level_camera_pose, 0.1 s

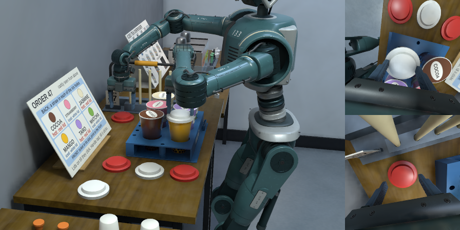R -201 709 1836, 0 100 1, 98 0 -19, 83. L 36 608 1532, -2 100 -1, -98 -2 18, 71. Base. Camera 769, 1 38 93, 100 -1 0
R450677709500600501598500481083 L509652633498600499402498518071 B500500500

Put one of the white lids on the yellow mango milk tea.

L509652633498600499402498518083
